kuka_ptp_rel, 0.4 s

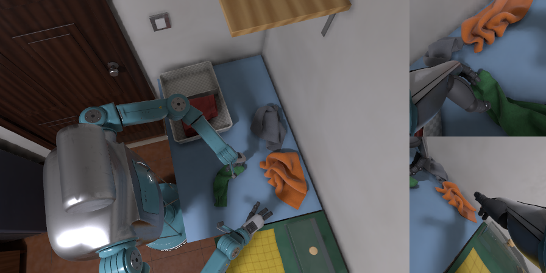R joints 17 46 -33 108 16 -37 35, 520 -242 903, 36 10 -93, 89 24 38, 0, tips 64 96 80, 23 81 105, 5 85 111. L joints 80 7 -108 68 64 -65 87, 507 22 852, -33 -8 -94, -91 -23 34, 55, tips 15 -12 124, 21 -82 125, 4 -82 125. Torso joints 369. Base. Camera 358 -256 2044, 5 37 -93, 95 -32 -7

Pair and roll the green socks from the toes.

L: PTP_REL {A1 0.65, A2 -0.06, A3 -2.52, A4 2.50, A5 -8.43, A6 0.41, A7 6.98}
L: GRIP(62.5)
L: SET_thumb({thumb_x -0.1, thumb_y 4.1, thumb_z 0.0})
L: SET_index({index_x 0.0, index_y -2.9, index_z 0.1})
L: SET_middle({middle_x 0.0, middle_y -3.8, middle_z 0.0})
